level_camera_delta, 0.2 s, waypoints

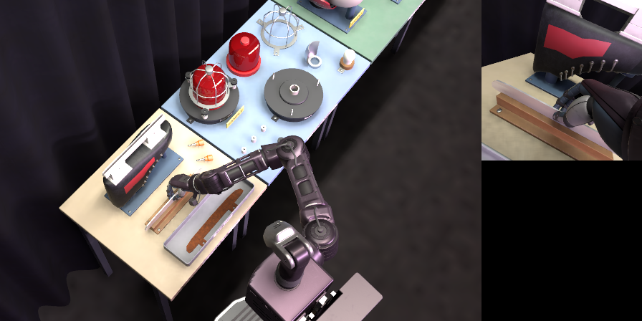R -147 1863 806, -28 93 -21, -78 -10 61, 0, tips 13 34 104, 20 45 105, 5 44 105, -8 34 52, -17 33 46. Base. Camera 1922, 4 89 45, 100 -4 0

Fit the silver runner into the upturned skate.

R500484500500500500501t501514495i499495498m499494497r500500498l500500498 B500500500
